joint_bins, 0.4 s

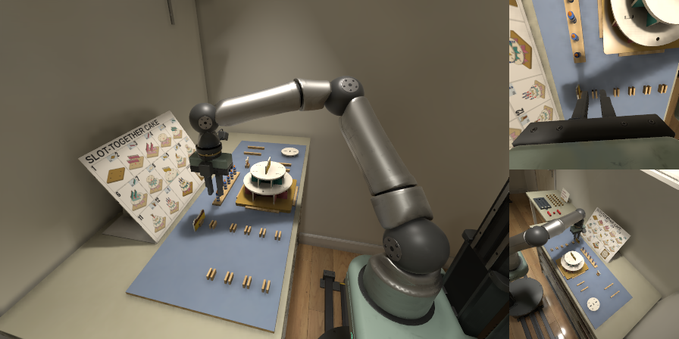R joints 64 49 83 96 -49 81 -63, 536 -112 112, 0 0 -100, -100 2 0, 20. Torso joints 420. Base. Camera 275 419 518, 22 -84 -50, -97 -23 -3

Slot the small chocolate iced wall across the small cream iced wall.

85 140 105 111 120 120 145 47 128 128 128 128
